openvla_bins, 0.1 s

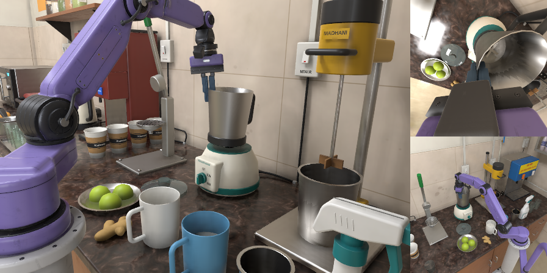R 14 -118 913, 9 96 26, 100 -7 -6, 8. Camera 1236, 1 -96 -27

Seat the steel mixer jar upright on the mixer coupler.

127 131 129 128 128 128 0
